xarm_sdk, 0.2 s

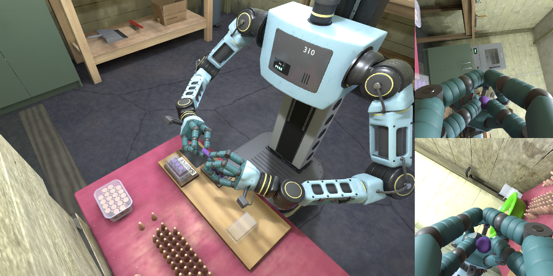R 504 -3 196, 43 89 17, 50 -8 -86, 0, tips 19 -7 130, 19 5 131, -19 15 131, -19 -15 131. L 506 54 187, 50 -85 16, -17 9 98, 0, tips 19 7 130, 19 -7 130, -19 -10 131, -19 10 131. Base. Camera 760 349 710, -43 -52 -73, -78 63 0
right.set_servo_cartesian([504.4, -3.4, 196.0, -78.7, -28.5, -31.2])
right.set_gripper_position(0)
right.move_thumb(18.6, -7.4, 130.4)
right.move_index(18.6, 5.5, 130.5)
right.move_middle(-18.6, 14.5, 131.0)
right.move_ring(-18.6, -15.3, 131.0)
left.set_servo_cartesian([505.5, 54.3, 187.0, 80.7, -6.0, 31.1])
left.set_gripper_position(0)
left.move_thumb(18.6, 6.9, 130.4)
left.move_index(18.6, -6.6, 130.5)
left.move_middle(-18.6, -9.9, 131.1)
left.move_ring(-18.6, 10.1, 131.1)
base.move(0.0, 0.0, 0.0)

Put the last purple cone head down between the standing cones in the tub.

right.set_servo_cartesian([504.4, -3.4, 195.9, -78.8, -28.5, -31.1])
right.move_thumb(18.6, -5.2, 129.4)
right.move_index(18.6, 1.5, 128.7)
right.move_middle(-18.6, 9.9, 129.4)
right.move_ring(-18.6, -10.9, 129.8)
left.set_gripper_position(246)
left.move_thumb(18.6, 29.9, 132.4)
left.move_index(18.6, -29.6, 132.5)
left.move_middle(-18.6, -29.9, 132.1)
left.move_ring(-18.6, 30.1, 132.1)
base.move(0.0, -0.1, 0.0)
